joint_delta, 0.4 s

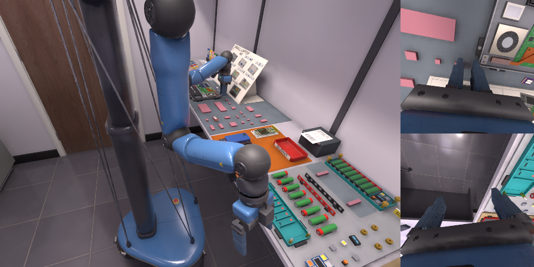R joints 63 -6 124 0 -103 0, 240 -532 88, 12 -23 -97, 89 46 0, 94. L joints 26 8 101 1 -110 -19, 443 388 49, 1 -1 -100, -12 99 -1, 19. Torso joints 820. Base. Camera 33 -763 602, 18 79 -59, 98 -21 3

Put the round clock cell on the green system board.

L639499501497499361498 B500500500
